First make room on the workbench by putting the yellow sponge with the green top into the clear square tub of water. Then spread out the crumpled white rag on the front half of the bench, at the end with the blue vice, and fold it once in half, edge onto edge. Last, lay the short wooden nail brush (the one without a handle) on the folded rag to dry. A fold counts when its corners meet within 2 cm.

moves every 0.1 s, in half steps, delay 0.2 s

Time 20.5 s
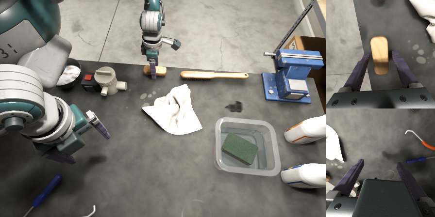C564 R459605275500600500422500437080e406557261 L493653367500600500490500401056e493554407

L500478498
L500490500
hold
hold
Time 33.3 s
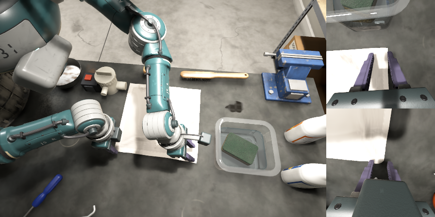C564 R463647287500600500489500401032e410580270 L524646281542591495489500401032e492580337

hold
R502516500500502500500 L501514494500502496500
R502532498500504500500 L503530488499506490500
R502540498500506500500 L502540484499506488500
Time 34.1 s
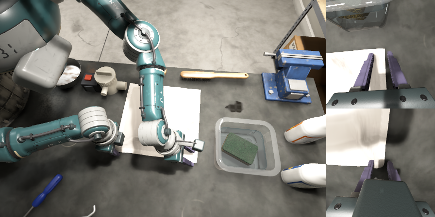C564 R463655287500600500485500401032e410584273 L524653278548587493485500401032e487583334

hold
R500508500498502500468 L500506500498502500467
hold
L500506500498500502500
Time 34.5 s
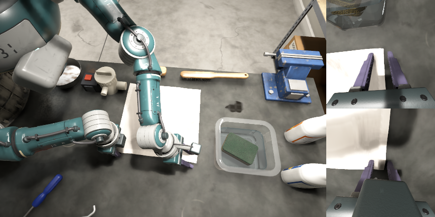C564 R463657287500600501485501401032e411585274 L524656277550586493485501401033e485585333

hold
hold
hold
L494508497
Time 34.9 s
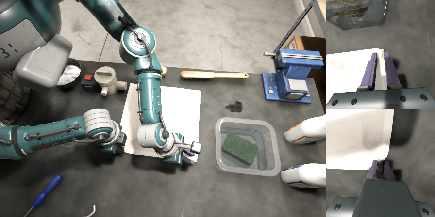C564 R464657288500600501485501401010e411585275 L525656278550586493484501401012e485585333

hold
hold
hold
R496488504502500498500 L497490508501500506500
R498468518506500497500e496484484 L499470524501500510500
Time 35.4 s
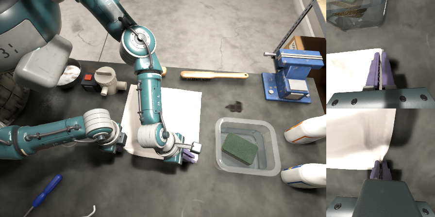C564 R464657288500600501484501401004e411585275 L525656278550586492484500401004e485585333

R504442540513500494500 L505444544501500512500
R510426555519500494500 L510428557502500514500
R509424567523500491500 L511426567504500518500e554454570
R510430575527500491500 L513434577504498522500
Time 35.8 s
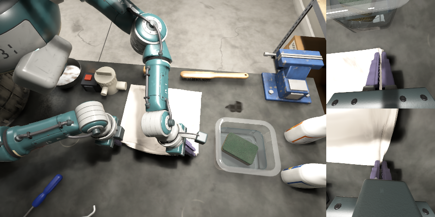C564 R464649293503600507484508402004e410582272 L525648284544589492484500401004e492582340

R513444583529500491500 L514450587505498524500
R514458591531498489500 L512462593505500526500
R513482595533498486500 L513484595505500526500
R512502591531500489500 L512506593505500526500
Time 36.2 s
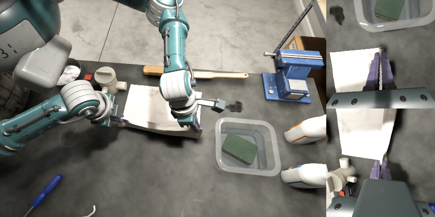C564 R467635310510596526486527405004e410580271 L528636300531595495484499401004e502574356

R512522587529500489500 L512528589505498524500
R513534583527500489500 L513538583504498522500
R510538571523500491500 L512542573504500518500
R508536557517500492500 L509540559503500512500
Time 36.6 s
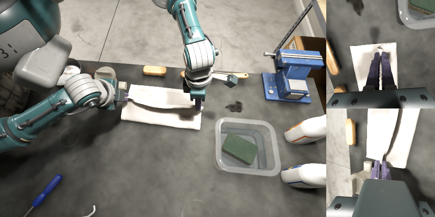C564 R470637329518587546489548413004e410587275 L531638319513599498485500401004e505572371

R507536544511500495500 L507538545501500508500
R506534534510500497500 L504536536501500508500
R505532528508500497500 L506534532
R503534528506500497500 L505536528500500504500
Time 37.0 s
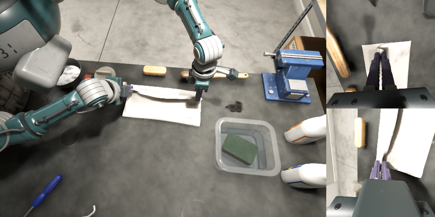C564 R471644340521580556492558419004e409594281 L532647331504600499485500401004e504573378

R503534528506500497500 L503536526500500504500
R503528524506500497500 L502530522500500504500
R502516514 L504518514
R500508504
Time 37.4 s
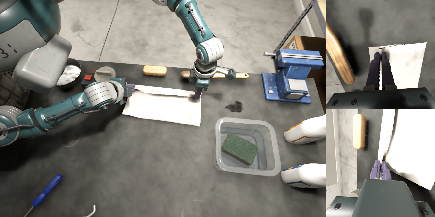C564 R472651346523577559493562422004e408598287 L533654337501600500485500401004e503575380

L500502502
L500502502502500500500
hold
hold
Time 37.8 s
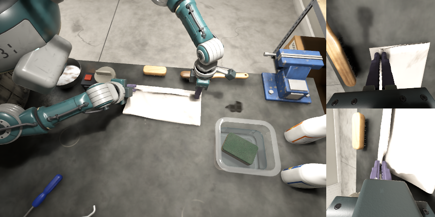C564 R472653347523577560493563422004e408599289 L534655338500600499485499401004e503576380

R500498500500500500524 L500502502500500500524
hold
hold
hold
hold
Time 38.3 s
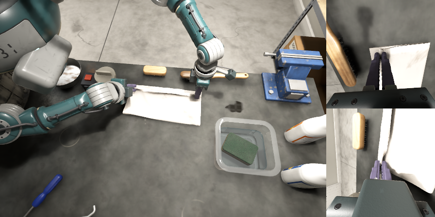C564 R472653347523577560493562422004e408599289 L534655338500600499485499401006e503576380

hold
L500498498
R497492492 L498488498
R494478485 L500474498
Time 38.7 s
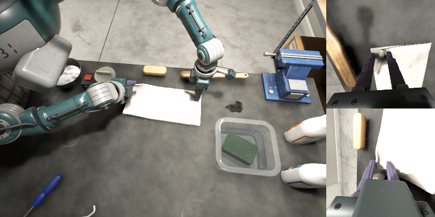C564 R472652347523577560493563422028e408599288 L534656338500600500485500401028e503576380

R492462479e494486466 L500462498
R491454477 L500456500
R492460479 L500460500
R494472485 L500470502
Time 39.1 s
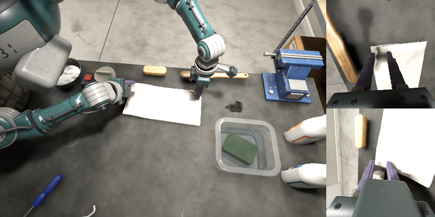C564 R471648345523577560493562422028e408598285 L534651338500600500485500401028e503574381

R495484492 L500484500
hold
R500500500
hold
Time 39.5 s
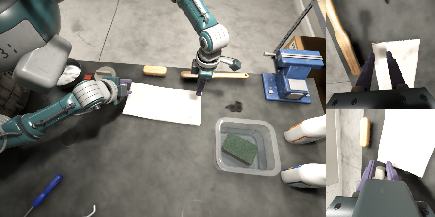C564 R470642341523577560493562422028e407596280 L534644338500600500485500401028e503571383

R500500498500500500540 L496500502500500500532
R492494483496502502540 L483496510
R484488462491506505540 L466490520
R473482437485510508540 L445484530500498500500
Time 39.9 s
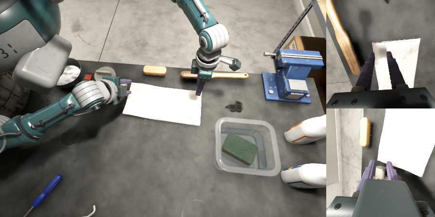C564 R470641340523577559493562422028e407596280 L533644338500600500485500401028e503571383

R463476418481512508540 L426482540
R457472406479514510534 L415488552500496502500
R457472404479516512500 L414494556
R457472402477516513500 L416502560
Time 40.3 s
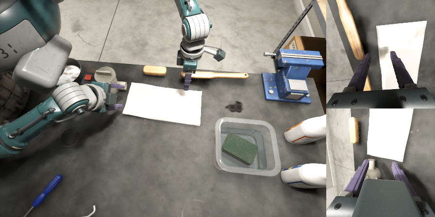C564 R463637326523585548484552416059e402592271 L520641345501600499486500401051e501567394

R455472400477514513500 L418512561500498502500
R455470402477514513500e467456457 L424520561502496502500
R455470402477514513500e468454461 L432522558
R457470402477514513500 L445520546500498502500e475480529
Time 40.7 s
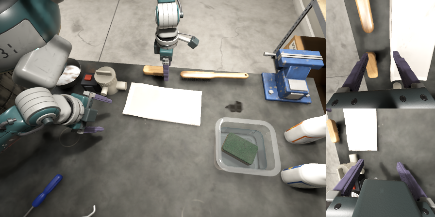C564 R454631305520593532470537412080e395585261 L503642358501600500488500401060e494558406

R458472412479514510500 L461514532
R468478431485510508500 L482508516
R479486452489506507500
R489492473
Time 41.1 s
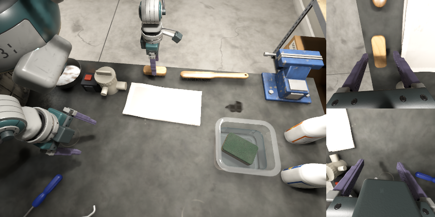C564 R445625286516598515459520411080e387577254 L493646367500600500489500401060e489553412

hold
hold
hold
hold
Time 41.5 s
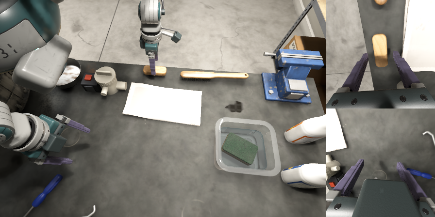C564 R443623281513598511457516411080e385574252 L493646367500600500489500401060e489553412

L500512500
L500526500
L498536500
L498540502
L500536502
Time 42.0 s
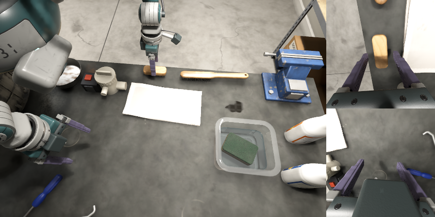C564 R443623281513598511457516411080e385574252 L493648367500600500489500401060e490554411

L500528500
L498516500
hold
hold
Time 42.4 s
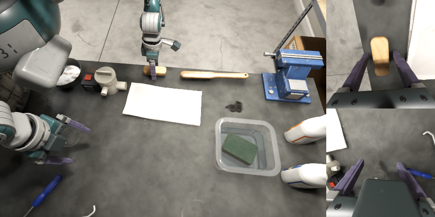C564 R443623281513598511457516411080e385574252 L493656367500600500489500401060e492558408

L502500500500500500460
L502500500500500500460
L500500500500500500460
hold
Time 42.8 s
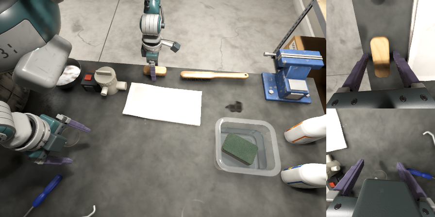C564 R443623281513598511457516411080e385574252 L493657367500600500489500401060e492559408

hold
L500500500500500500460
L500500500500500500460
L500500500500500500464
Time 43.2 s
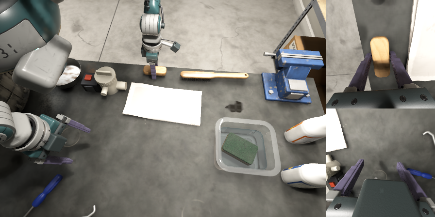C564 R443623281513598511457516411080e385574252 L492657367500600500489500401039e492559408

hold
hold
L501478494
L504458485
L510452463
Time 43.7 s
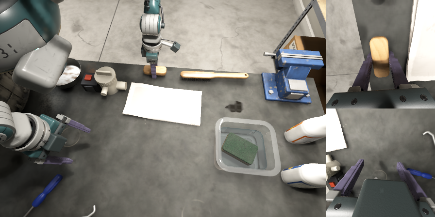C564 R443623281513598511457516411080e385574252 L492656367500600500489500401035e492559408

L515458438
L520474411
L525490399
L524498393
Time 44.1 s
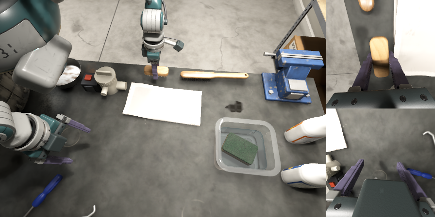C564 R443623281513598511457516411080e385574252 L495647357500600500489500401035e493559407

L523504401
L518516424
L513526450
L507534475
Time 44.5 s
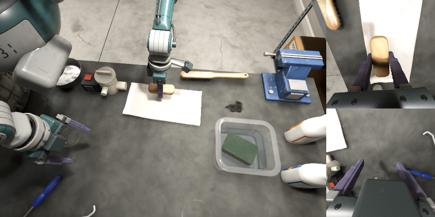C564 R443623281513598511457516411080e385574252 L500647336499600501489500401035e501570391

L505534487
L502522496
L500508498
hold
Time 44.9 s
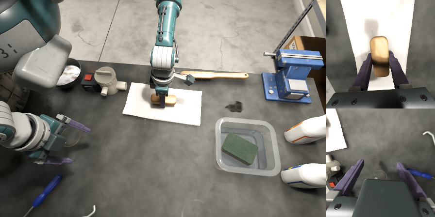C564 R443623281513598511457516411080e385574252 L501654331500600500489500401035e502575384

hold
L500500500500500500525
hold
hold
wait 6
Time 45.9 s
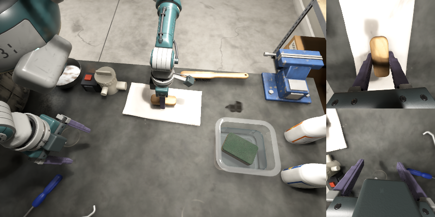C564 R443623281513598511457516411080e385574252 L501654331500600500489500401035e502576383

hold
hold
hold
L500488500
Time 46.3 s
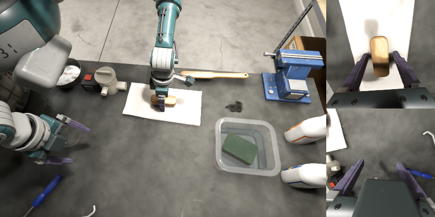C564 R443623281513598511457516411080e385574252 L501654331500600500489500401060e502576383

L500468500
L502442500
L500416500
L500402500500500500520
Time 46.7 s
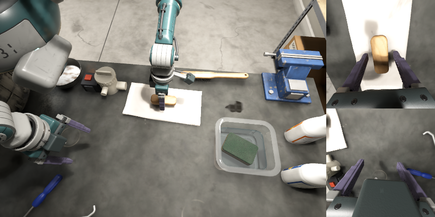C564 R443623281513598511457516411080e385574252 L501649331500600500489500401060e502575384

L500398500
L500410500
L500430500e504474498
L500458500
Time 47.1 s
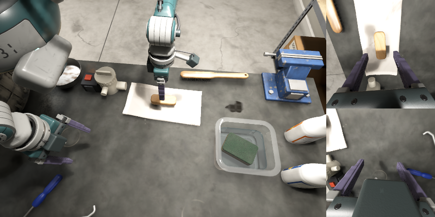C564 R443623281513598511457516411080e385574252 L501629331501600499489500401063e503568387

hold
hold
hold
hold
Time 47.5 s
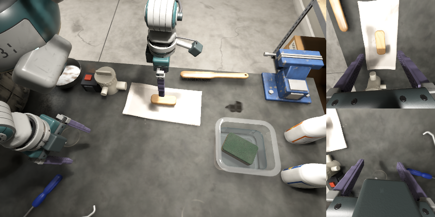C564 R443623281513598511457516411080e385574252 L501621331500600500489500401080e503564387

hold
hold
hold
hold
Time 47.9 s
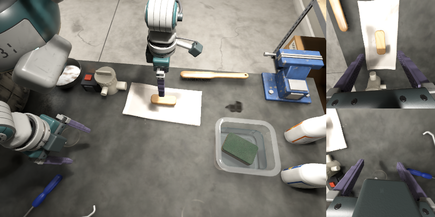C564 R443623281513598511457516411080e385574252 L501622331500600500489500401080e503564386

hold
hold
hold
hold
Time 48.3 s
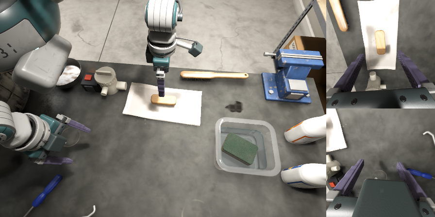C564 R443623281513598511457516411080e385574252 L501622331500600500489500401080e503564386

done
